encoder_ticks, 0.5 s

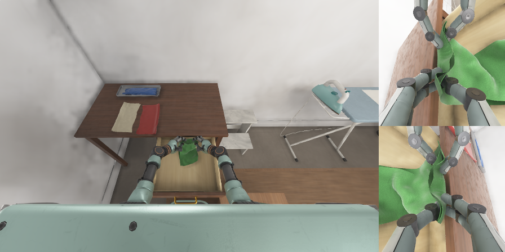R joints 2 -7 66 59 -36 -59, 543 -41 818, 63 58 -51, 64 0 77, 0, tips 0 -4 146, 12 7 148, -12 11 145. L joints 2 -7 67 58 -37 -58, 541 42 818, 62 -58 -52, -64 0 -77, 0, tips 0 3 146, 12 -7 148, -12 -9 145. Torso joints 845. Base. Head 0 55. Camera 125 0 1601, 57 0 -82, 0 -100 0
2072,1965,2800,2719,1633,1373,0,0,-4,146,12,7,148,-12,11,145,2070,1965,2806,2706,1628,1384,0,0,3,146,12,-7,148,-12,-9,145,845,0,0,2048,2049,2673

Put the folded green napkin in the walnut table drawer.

2097,1965,2759,2725,1647,1364,0,0,13,137,12,-10,140,-12,2,142,2093,1965,2767,2712,1647,1377,0,0,-14,136,12,9,140,-12,-1,142,845,0,0,2048,2049,2673
